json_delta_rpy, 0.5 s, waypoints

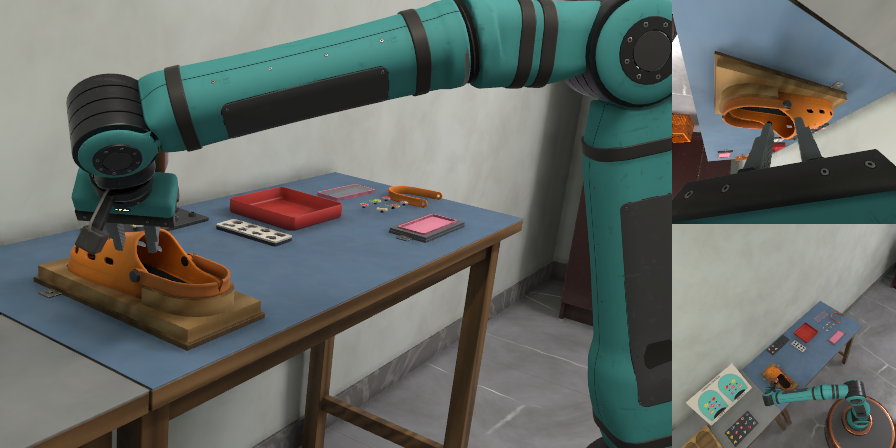R 563 459 124, 50 -43 -76, 66 75 1, 30. Base. Camera -261 946 442, 67 -69 -28, -69 -72 9

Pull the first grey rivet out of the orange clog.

{"arm": {"position": {"x": 30.2, "y": 14.2, "z": -47.3}, "rotation": {"roll": -3.1, "pitch": -2.9, "yaw": -36.1}}}
